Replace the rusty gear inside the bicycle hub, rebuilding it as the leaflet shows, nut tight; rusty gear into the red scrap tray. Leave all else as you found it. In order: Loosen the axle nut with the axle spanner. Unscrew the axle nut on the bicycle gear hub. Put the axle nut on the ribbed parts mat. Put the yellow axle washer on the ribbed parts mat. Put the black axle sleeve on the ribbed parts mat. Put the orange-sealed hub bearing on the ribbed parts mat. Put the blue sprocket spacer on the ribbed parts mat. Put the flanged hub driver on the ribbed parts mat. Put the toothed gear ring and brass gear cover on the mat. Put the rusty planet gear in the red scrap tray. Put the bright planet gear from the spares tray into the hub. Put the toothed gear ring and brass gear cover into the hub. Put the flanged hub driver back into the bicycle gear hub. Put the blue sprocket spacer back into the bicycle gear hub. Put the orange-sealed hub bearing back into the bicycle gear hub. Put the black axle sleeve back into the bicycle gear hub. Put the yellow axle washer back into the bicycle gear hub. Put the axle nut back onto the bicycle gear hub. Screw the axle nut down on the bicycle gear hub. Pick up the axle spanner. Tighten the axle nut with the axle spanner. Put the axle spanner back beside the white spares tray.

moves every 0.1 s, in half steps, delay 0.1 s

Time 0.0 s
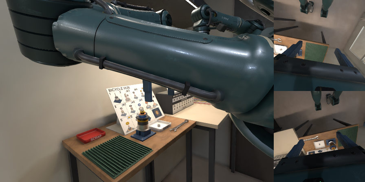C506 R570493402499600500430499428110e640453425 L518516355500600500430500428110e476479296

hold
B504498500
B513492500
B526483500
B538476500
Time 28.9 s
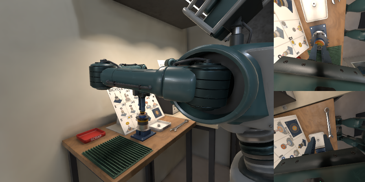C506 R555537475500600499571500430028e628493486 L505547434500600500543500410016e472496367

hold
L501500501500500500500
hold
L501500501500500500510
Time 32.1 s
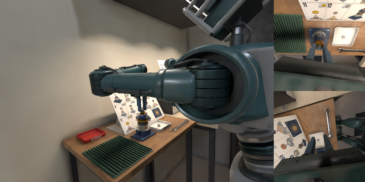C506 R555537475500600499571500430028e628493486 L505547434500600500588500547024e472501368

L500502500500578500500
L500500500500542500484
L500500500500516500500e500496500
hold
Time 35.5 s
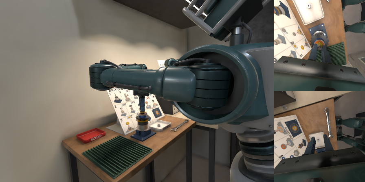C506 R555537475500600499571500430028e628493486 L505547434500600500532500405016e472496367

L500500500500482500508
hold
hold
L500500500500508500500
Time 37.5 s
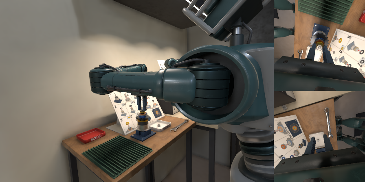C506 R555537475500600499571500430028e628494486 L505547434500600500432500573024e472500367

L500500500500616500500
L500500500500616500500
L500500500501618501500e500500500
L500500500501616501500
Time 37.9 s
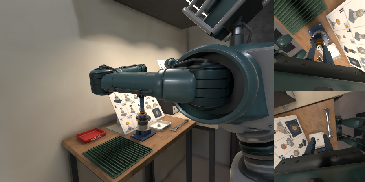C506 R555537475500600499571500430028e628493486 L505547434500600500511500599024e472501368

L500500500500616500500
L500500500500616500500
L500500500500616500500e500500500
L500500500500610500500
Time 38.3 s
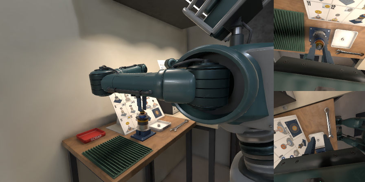C506 R555537475500600499571500430028e628494486 L505547434500600500583500556024e472501368

L500500500500578500500
L500502500501542499484
L500500500501516499500
L500500500500504500500
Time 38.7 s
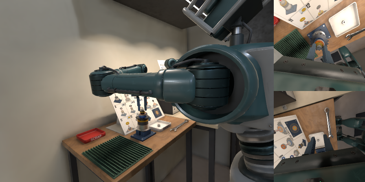C506 R555537475500600499571500430028e628493486 L505547434500600500600500501020e472502368

hold
hold
hold
L500500500500452500500
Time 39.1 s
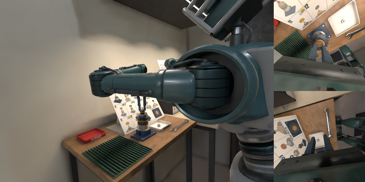C506 R555537475500600499571500430028e628493486 L505547434500600500600500499016e472502368

L500498500500404500500e500494500
L500498500500386500500
L500498500500384500500
L500498500500384500500e501490501
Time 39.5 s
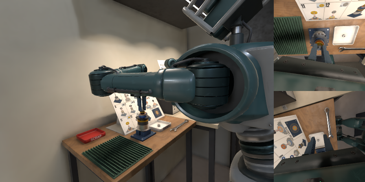C506 R555537475500600500571500430028e628493486 L505547434500600500579500561016e472501368

L500498500500384500500
L500498500499384499500
L500498500499384499500
L500498500500384500500
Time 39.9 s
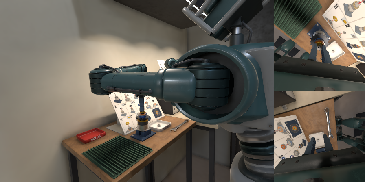C506 R555537475500600499571500430028e628493486 L505547434500600500506500600016e472500367

L500498500500384500500e501490501
L500498500499382499500
L500498500500382500500
L500498500500384500500
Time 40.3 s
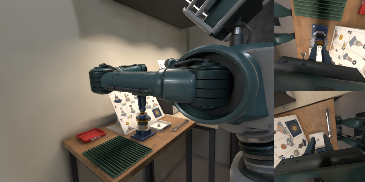C506 R555537475500600499571500430028e628494486 L505547434500600500428500569016e472499367

L501498501499386499500e501494501
L501498501500384500500
L501498501500384500500
L500498500501384499500e499490496
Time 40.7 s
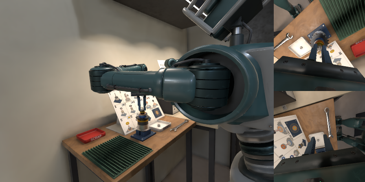C506 R555537475500600499571500430028e628494486 L505547434500600500400500491016e472499368

L500498500500384500500
L500498500500384500500
L501498501500384500500
L501498501500384500500
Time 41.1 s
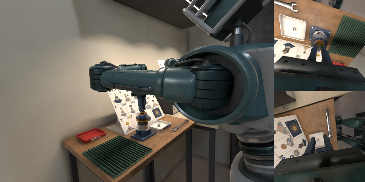C506 R555537475500600499571500430028e628494486 L505547434500600500441500419016e472497367

L501498501501382499500e499490496
L500498500501384499500
L500498500500390500500
L500498500500422500500
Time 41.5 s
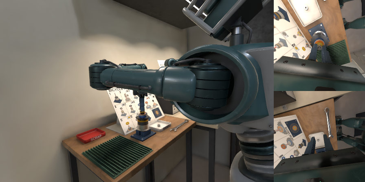C506 R555537475500600499571500430028e628493486 L505547434500600500523500403016e472496367

L501500501500458500510
L501500501500484500508
hold
hold
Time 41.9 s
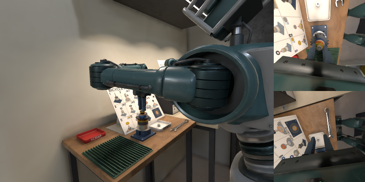C506 R555537475500600499571500430028e628494486 L505547434500600500549500413024e472496367

L499500499500508500500
L499500499500546500500e500498500
L500500500500590500500
L500500500500612500500
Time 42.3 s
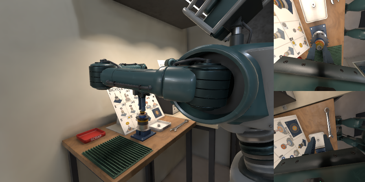C506 R555537475500600499571500430028e628493486 L505547434500600500528500404024e472496367

L500500500500616500500e499506499
L500500500500616500500
L500500500500616500500
L500500500500616500500e499506499
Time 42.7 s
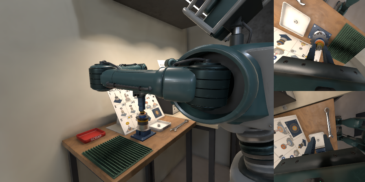C506 R555537475500600499571500430028e628493486 L505547434500600500446500416024e472497367

L500500500500616500500
L500500500500616500500
L500500500501616501500e500502500
L500500500501616501500
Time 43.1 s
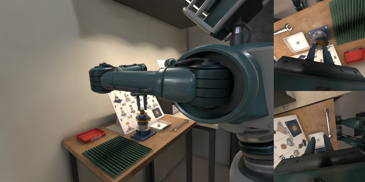C506 R555537475500600499571500430028e628493486 L505547434500600500401500486024e472499367

L500500500500616500500
L500500500500618500500e500500500
L500502500500618500500
L500500500501616501500
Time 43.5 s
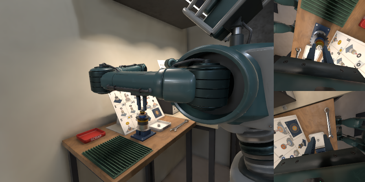C506 R555537475500600499571500430028e628494486 L505547434500600500425500566024e472499367

L500500500501616501500
L500500500500616500500e500500500
L500500500500616500500
L500500500501616501500
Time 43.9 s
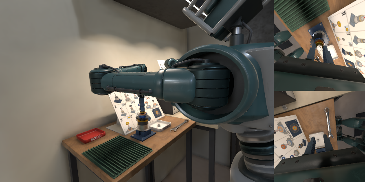C506 R555537475500600499571500430028e628493486 L505547434500600500501500600024e472500368

L501500499501616501500
L500500500500616500500e500500500
L500500500500616500500
L500500500500616500500
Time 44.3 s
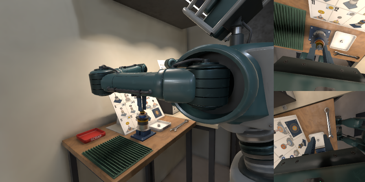C506 R555537475500600499571500430028e628493486 L505547434500600500576500565024e472501368

L500500500500610500500
L500500500501578501500
L500500500501542501484e500496500
L500500500500516500500
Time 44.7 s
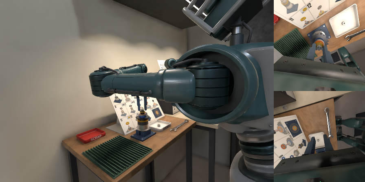C506 R555537475500600499571500430028e628493486 L505547434500600500600500503024e472502368

hold
hold
hold
hold
L500500500500452500500
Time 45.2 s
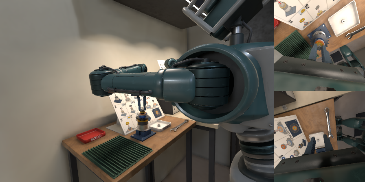C506 R555537475500600499571500430028e628493486 L505547434500600500600500500016e472501368

L500500500500406500500
L500500500500386500500e499494496
L500500500500384500500
L500500500499384499500
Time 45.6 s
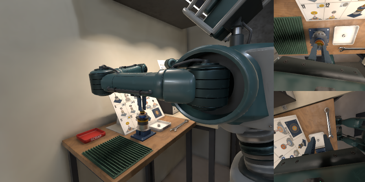C506 R555537475500600499571500430028e628494486 L505547434500600500580500561016e472501368

L500500500501384499500
L500500500500384500500e500492500
L500500500499384499500
L500500500500382500500
